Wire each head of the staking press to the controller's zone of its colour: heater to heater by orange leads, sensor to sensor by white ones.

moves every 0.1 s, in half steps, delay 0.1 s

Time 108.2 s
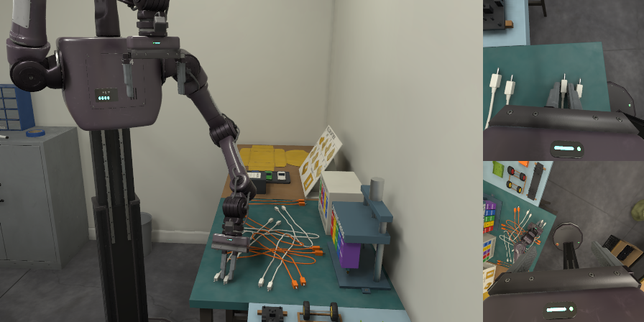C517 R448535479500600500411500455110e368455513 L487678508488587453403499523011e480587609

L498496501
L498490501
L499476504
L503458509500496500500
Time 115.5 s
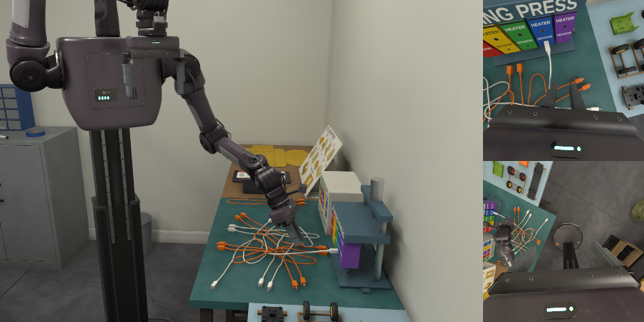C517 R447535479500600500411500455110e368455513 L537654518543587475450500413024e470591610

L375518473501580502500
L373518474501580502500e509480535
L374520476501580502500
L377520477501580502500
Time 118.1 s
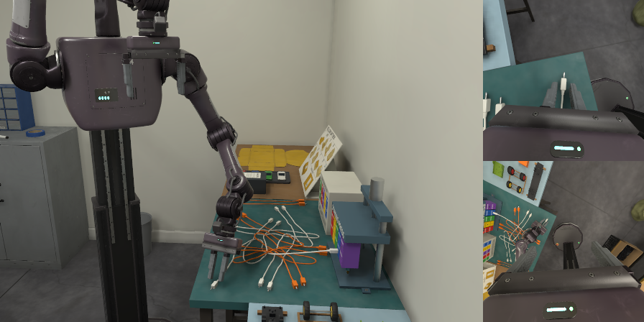C517 R448535479500600500411500455110e368455513 L479676501482588455407499536024e478590604

L497504499
hold
hold
L498498501
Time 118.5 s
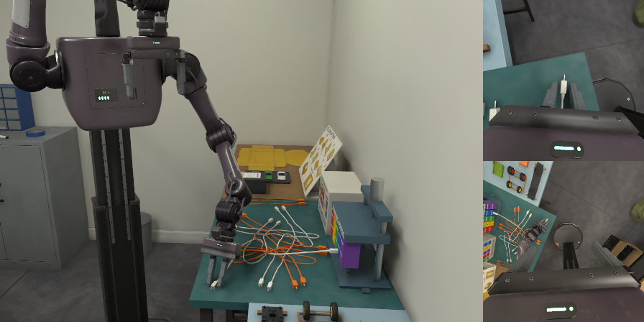C517 R448535479500600500411500455110e368455513 L478678501482588455407499536024e478590602

hold
hold
L498498501500500500476
hold
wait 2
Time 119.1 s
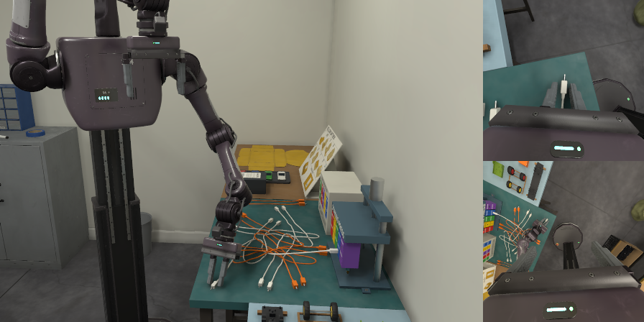C517 R448535479500600500411500455110e368455513 L478678500482588455407499536016e478590602

hold
hold
L496494501
L497488503
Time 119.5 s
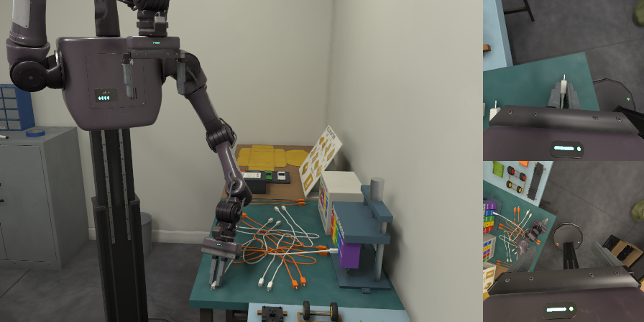C517 R448535479500600500411500455110e368455513 L478678500482588455407499536011e478590602

L500474506
L506456511500496500500
L518452525499488498500
L534462547500478500500
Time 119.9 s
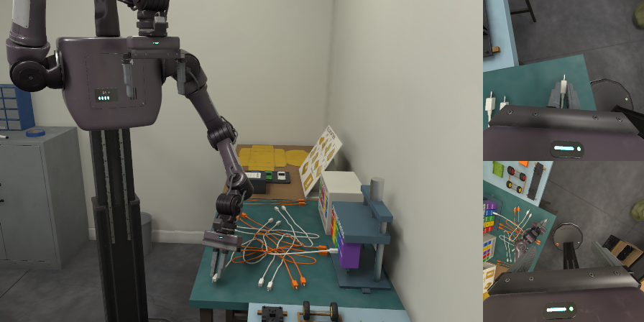C517 R448535479500600500411500455110e368455513 L481670503484588454405500532011e479588608

L554474566498464501500
L570482581498452501500
L580488590500446500500
L583488593499444498500e464470564
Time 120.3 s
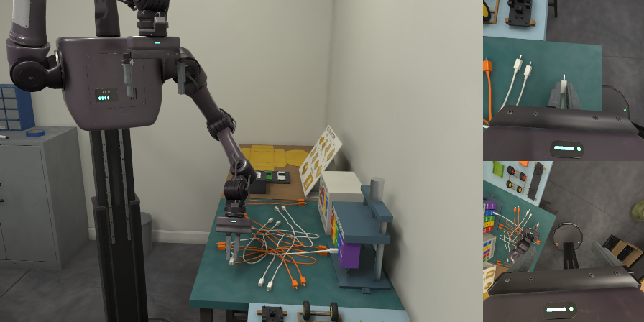C517 R448535479500600500411500455110e368455513 L496666520500587451400499499011e476581624

L582488591499444498500e458474554
L583488593500444500500e461478544
L583488593500444500500
L583488593501444497500
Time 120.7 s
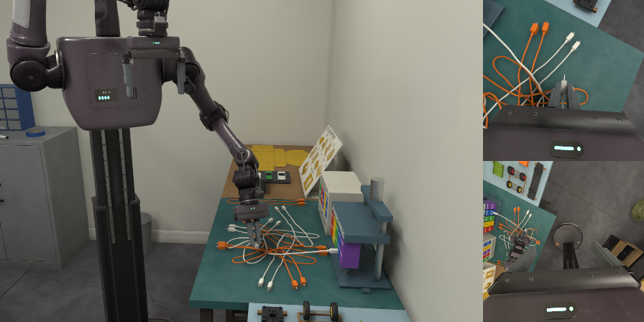C517 R448535479500600500411500455110e368455513 L515663540520587455409499458011e467575635

L581488594501444497500
L581488594500446500500
L584486595500444500500
L582488596502444499500
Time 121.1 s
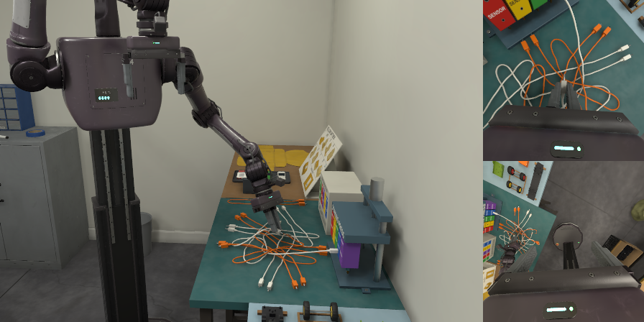C517 R448535479500600500411500455110e369455513 L532661558535587466431499428011e461574638

L581488594501444497500
L581486594499444498500
L578488591500448500500e512514485
L573490582502452499500e521512482
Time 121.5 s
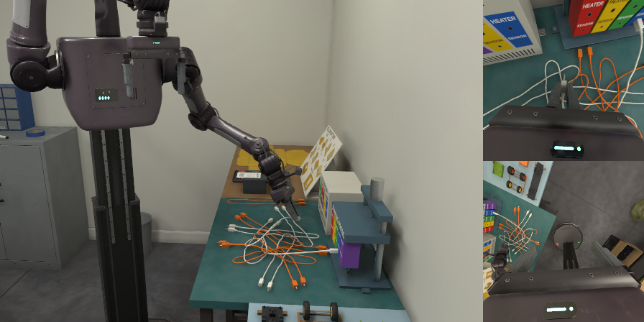C517 R448535479500600500411500455110e369455513 L551659579546587483467499405011e458577636

L560496565502460499500e522512479
L539506543500474500500
L521510522499488498500
L507508508
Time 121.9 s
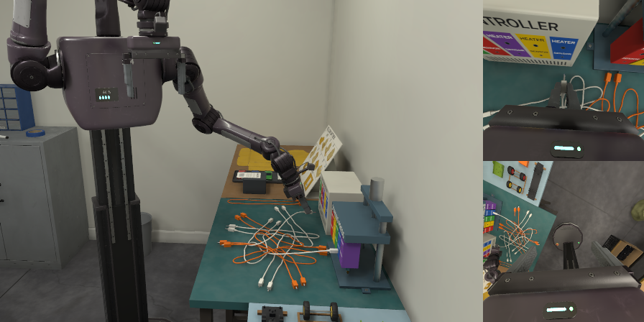C517 R448535479500600500411500455110e369455513 L563660591549587496492499400011e462579633

L500504500502500499500
hold
hold
hold
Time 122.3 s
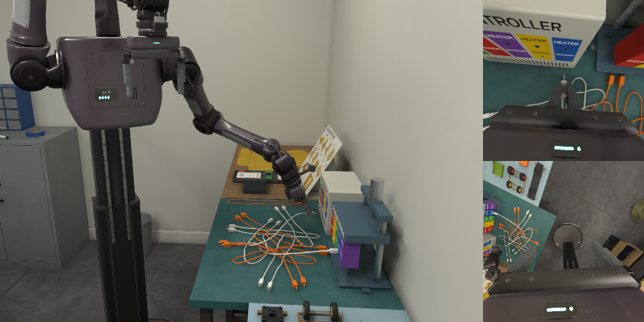C517 R448535479500600500411500455110e368455513 L564661591549587497493500400011e463579632

L498498501
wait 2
L503498501499500503500
L508498504499500504500
L516498503500500506500
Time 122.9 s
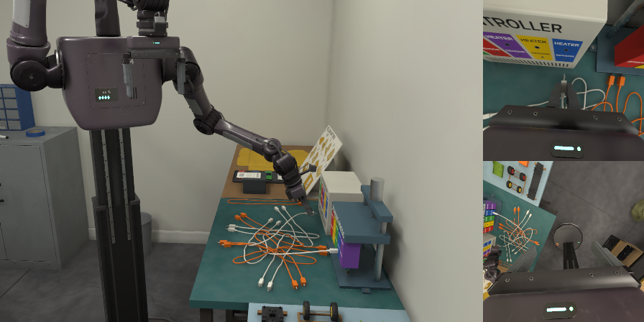C517 R448535479500600500411500455110e368455513 L565661591548588496493500400011e465580631

L522498503
L523498500501500502500
L522498501
L517498500
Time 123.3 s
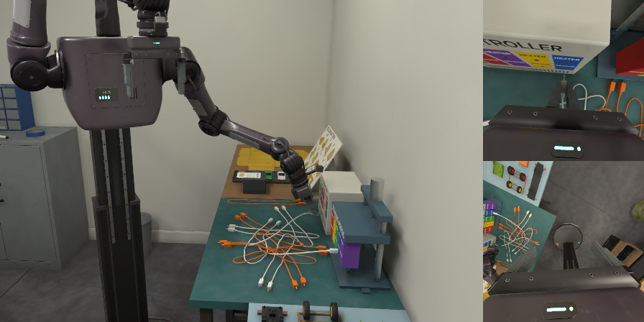C517 R448535479500600500411500455110e368455513 L570661591546589497493500400011e469580629

L515496499
L513496500
L513498502
L517498500
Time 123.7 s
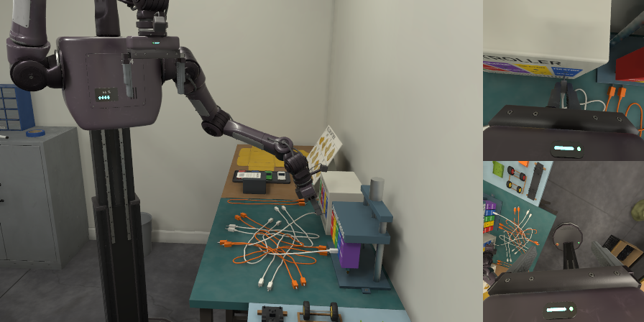C517 R447535479500600500411500455110e368455513 L573661591545589497493500400011e473580626

L521498499
L523500500499500498500
L525498499
hold
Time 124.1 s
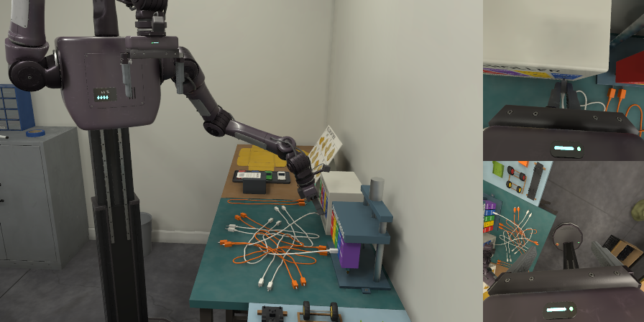C517 R447535479500600500411500455110e369455513 L574661591544590497492500400011e475580625

hold
hold
hold
L517500500
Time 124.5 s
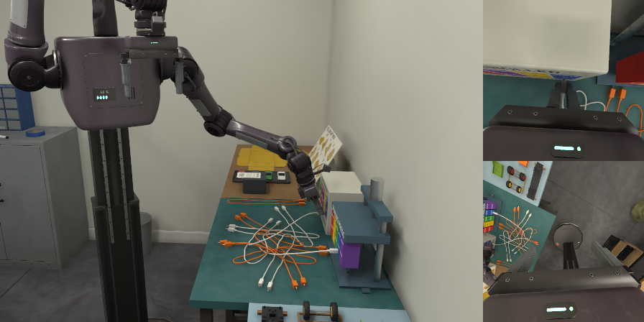C517 R447535479500600500411500455110e369455513 L574661591543590497492500400011e476580624

L509500501
L503498501
L496498499
L496498499
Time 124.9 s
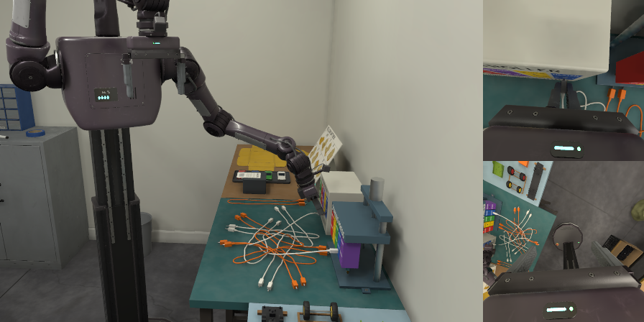C517 R448535479500600500411500455110e369455513 L574661591545589497493500400011e474580625

hold
hold
hold
hold
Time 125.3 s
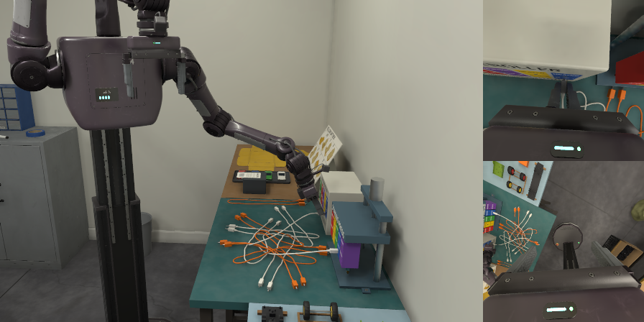C517 R448535479500600500411500455110e368455513 L574661591546589497493500400011e473580626

hold
L494498500
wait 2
L502498499
L511498500
L519498499
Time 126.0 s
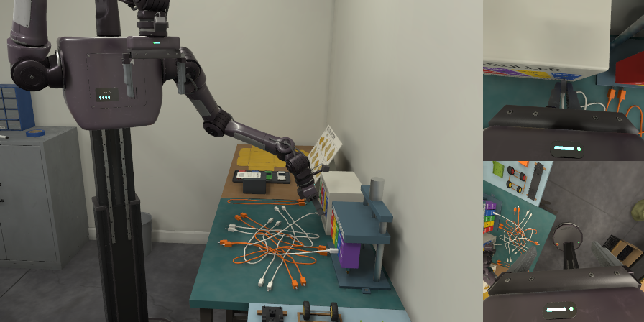C517 R448535479500600500411500455110e368455513 L574661591546589497493500400011e473580626

L527498499
L533498498
L540498498
L538500499498498488500
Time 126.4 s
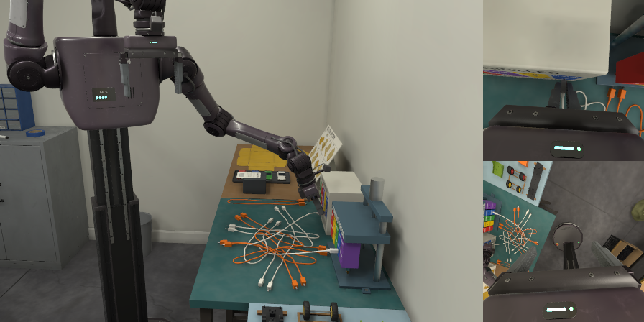C517 R446535479500600500411500455110e369455513 L575661591544590497492500400011e477580624

L535500498498498482500
hold
L535498498497500492500
L535498498498500505500
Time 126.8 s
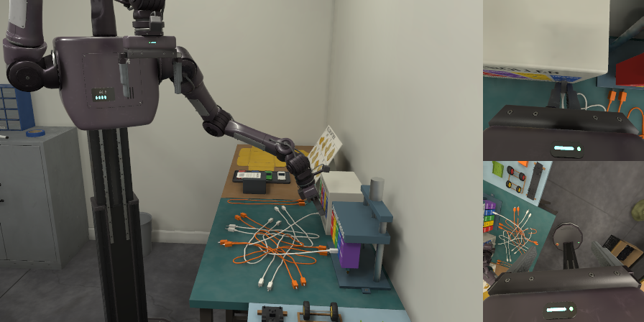C517 R446534479500600500411500455110e369455513 L575661591547588497493501400011e475580624

L535496498498500513500
hold
L533496498498498494500
L525496499498498484500
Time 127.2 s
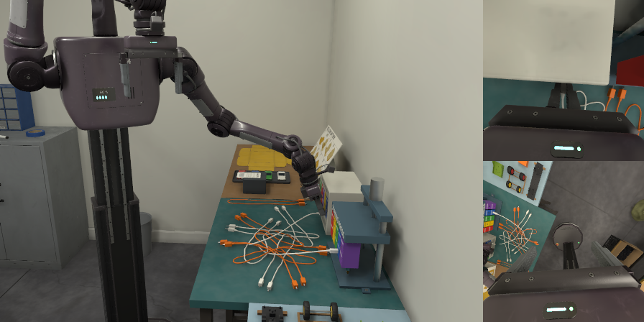C517 R446535479500600500411500455110e369455513 L575661591538592497492500400011e479580622

L517496500499498479500
L506496500
L498494501498500494500
hold
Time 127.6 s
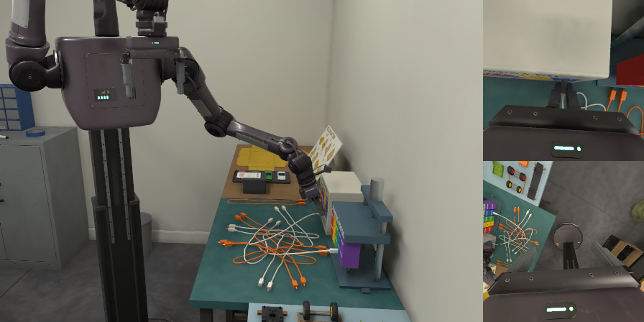C517 R448535479500600500411500455110e369455513 L575661591544590497493501400011e476581624

L498494501
hold
hold
L498494501499500496513
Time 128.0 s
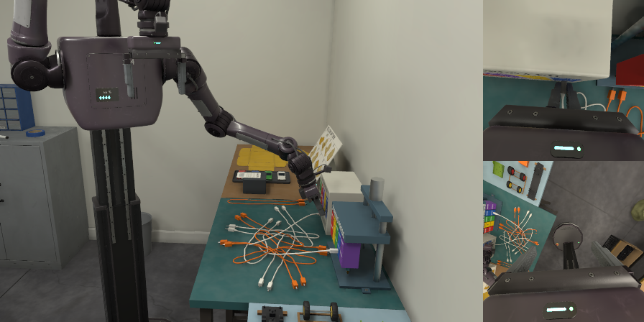C517 R448535479500600500411500455110e368455513 L575661591544590497492500400011e475581625

hold
hold
hold
hold
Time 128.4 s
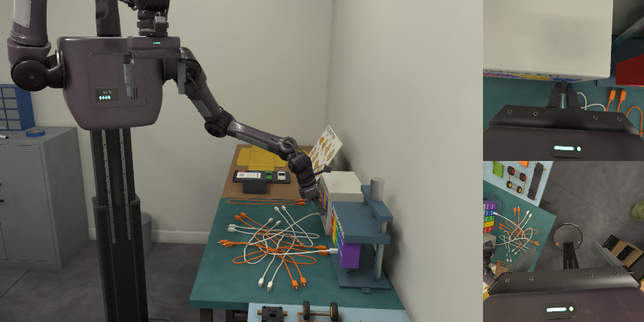C517 R448535479500600500411500455110e368455513 L576661591545589496492499400023e474581625

hold
hold
L494494500
L489484500e499496509
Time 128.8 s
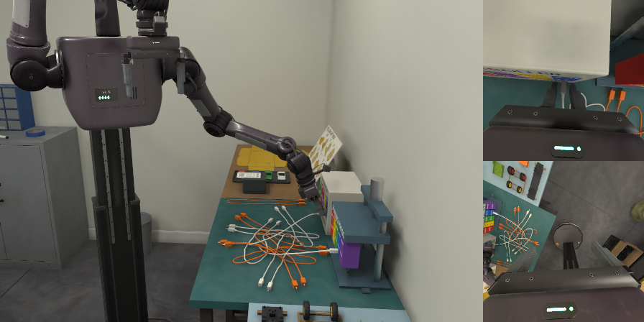C517 R448535479500600500411500455110e368455513 L575661591545589496492500400024e474581625

L482470502500496500500
L474458510500492500500
L465466521500478500500
L464482535501460502500
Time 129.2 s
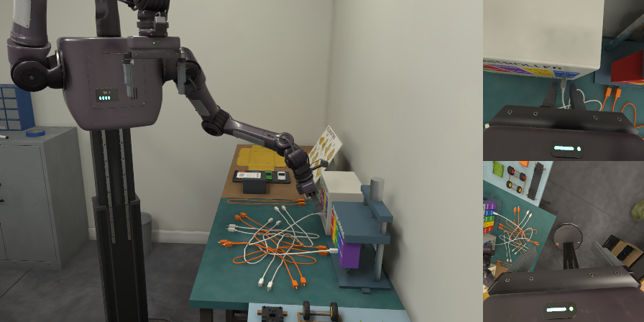C517 R448535479500600500411500455110e368455513 L572655592546589497496499400024e471580628

L465500551499442503500
L465512562499428503500
L460520566499422504500
L460518566499420503500
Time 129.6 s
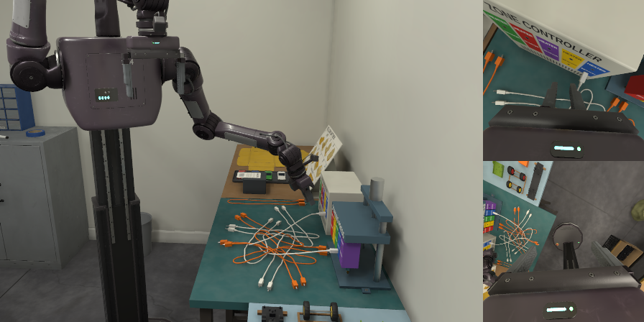C517 R448535479500600500411500455110e368455513 L565654602541590515536499407024e462584626

L459518568499420503500e492520471
L457516569497420503500e498516471
L458516566496420501500
L460518566498420501500
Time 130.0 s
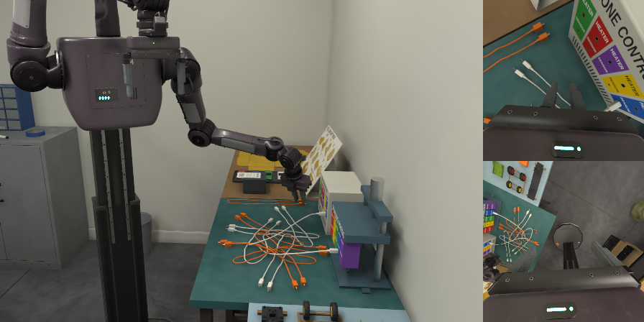C517 R448535479500600500411500455110e368455513 L555659619520591535587499451024e459590618

L460518566498422501500
L463516561496426501500
L468516548498440501500
L477514536500458500500
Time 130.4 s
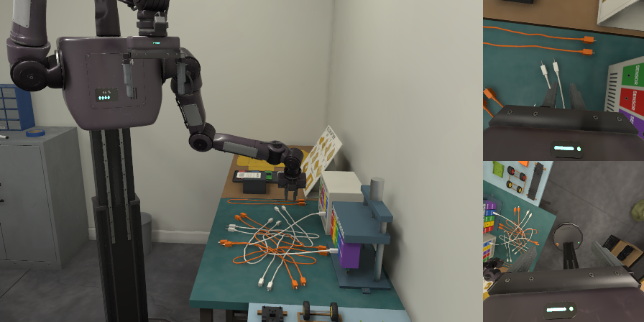C517 R448535479500600500411500455110e368455513 L548663631499592538600500502024e460592613

L487510522499476498500
L495504508
L496500501
L496498501500500500500
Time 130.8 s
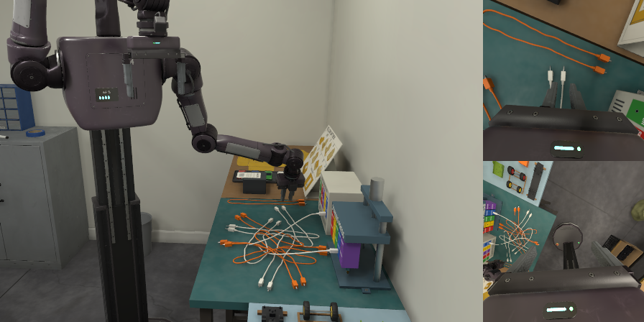C517 R448535479500600500411500455110e368455513 L546666636492593537597500523024e462592611

hold
hold
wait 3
L500498500
hold
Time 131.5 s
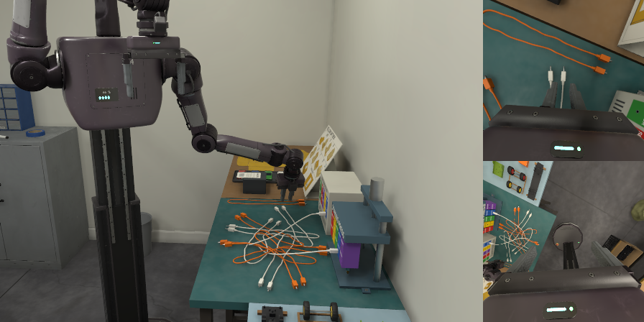C517 R448535479500600500411500455110e368455513 L546666636492593537597500523024e462592611

hold
hold
L498502501503498501500
L499510503
L497524510504496501500
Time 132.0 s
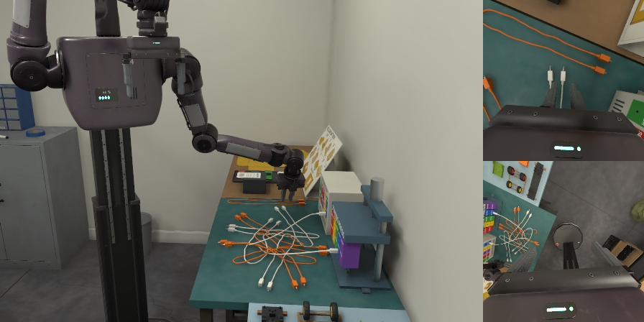C517 R448535479500600500411500455110e368455513 L546666636491592537597500523024e463592611

L494536517
L490542521
L491542522
L493528515
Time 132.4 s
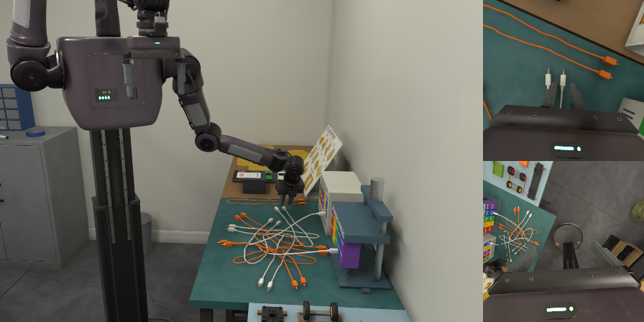C517 R448535479500600500411500455110e368455513 L545674639490592539597500525024e466591612

L495514508
hold
hold
hold
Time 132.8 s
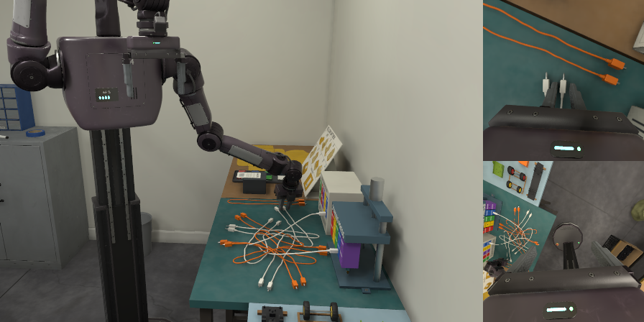C517 R448535479500600500411500455110e368455513 L545678642490592539597500525024e467591612

hold
hold
L498498501500500500476
hold
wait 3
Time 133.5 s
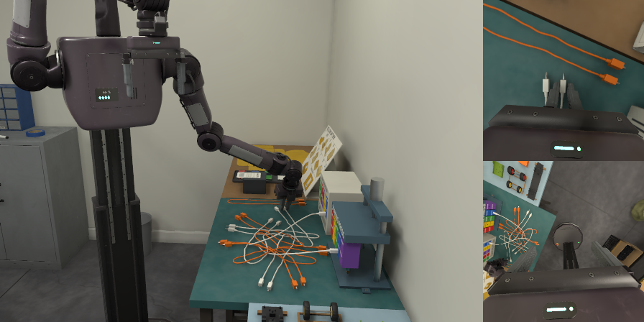C517 R448535479500600500411500455110e368455513 L545678642490592539597500525011e468591612

hold
L498494501
L497484499
L499464496
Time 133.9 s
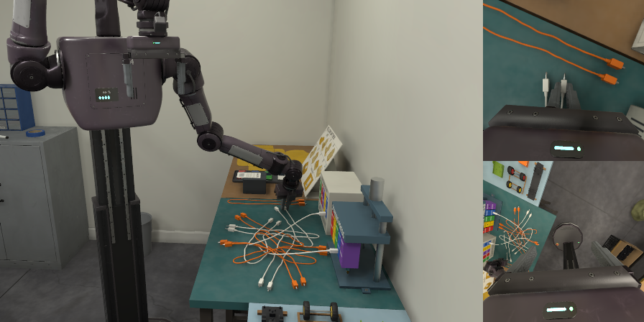C517 R448535479500600500411500455110e368455513 L545678642490592539597500525011e468591612

L502438493500504500500
L505430485500518500500
L513440478500538500500
L522458473500558500500e479494523
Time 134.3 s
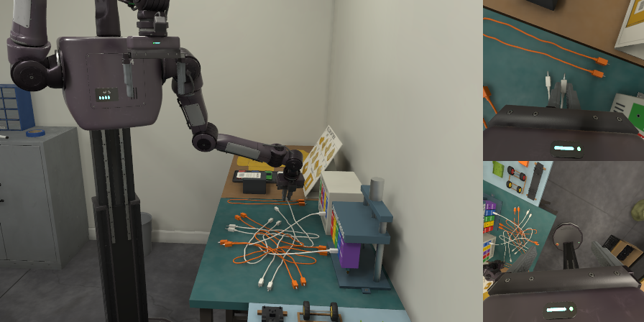C517 R448535479500600500411500455110e368455513 L546665639494592540599500515011e462592613

L530472466500574500500
L533480462500582500500
L534482460500584500500
L534482460500584500500
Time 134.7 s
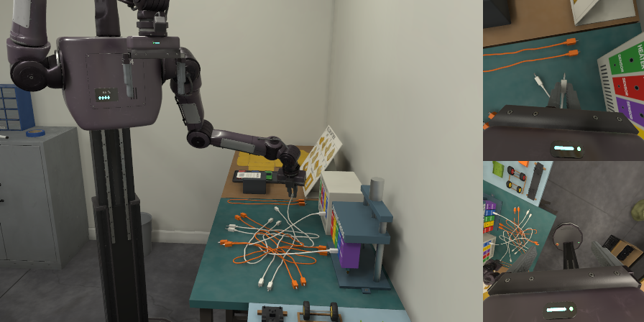C517 R448535479500600500411500455110e369455513 L554659630519591536588500452011e457589620

L534482460500584500500e502478535
L532482460497584499500e512474538
L533482462498584501500
L533488462500582500500
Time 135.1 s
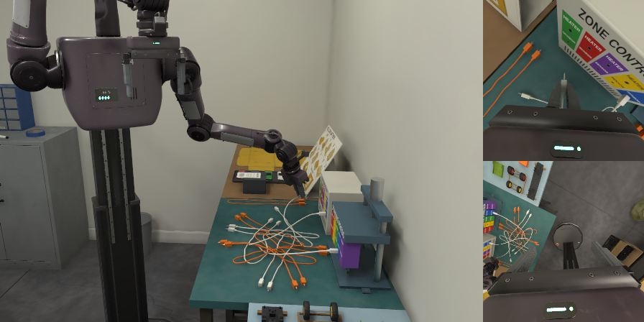C517 R448535479500600500411500455110e368455513 L561656622536591520549500413011e457585626

L529500464500576500500
L524514472498560501500
L519524482497540499500
L511524490499522498500
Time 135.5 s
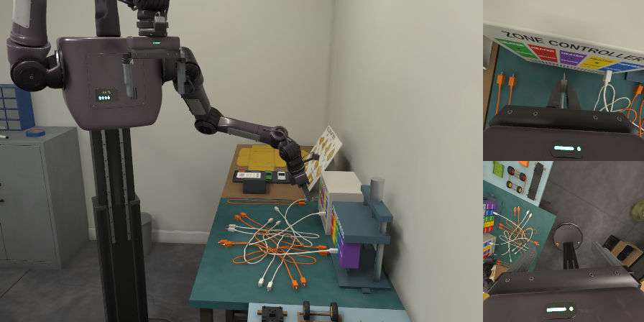C517 R448535479500600500411500455110e368455513 L568659614540591498496500400011e465579632

L505516496
L500506500
hold
hold
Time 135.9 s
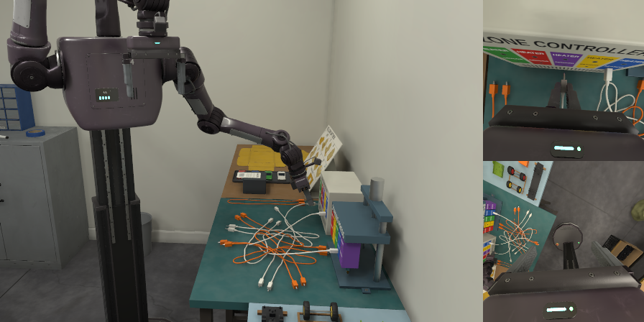C517 R448535479500600500411500455110e368455513 L569661614541591497492500400011e467579631

L498498501
hold
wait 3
L501496502
L503498503
